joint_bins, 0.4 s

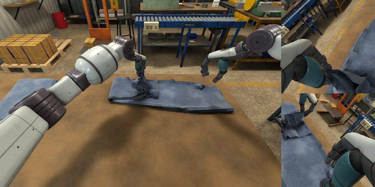R joints 104 66 -75 99 83 -57 4, 782 -354 191, 0 0 -100, 88 48 0, 41, tips 21 27 153, 30 89 154, 6 88 155. L joints 92 17 -57 64 55 -63 4, 956 6 87, -1 0 -100, -84 55 1, 0, tips 21 -53 154, 31 -67 156, 7 -58 153. Torso joints 433. Base. Head 0 43. Camera 221 0 592, 73 0 -68, 0 -100 0

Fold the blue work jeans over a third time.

128 128 128 128 128 128 128 87 128 128 128 128 128 128 128 128 128 134 117 125 106 155 132 82 0 128 128 128 128 128 128 128 128 128 128 128 128 128 128 128
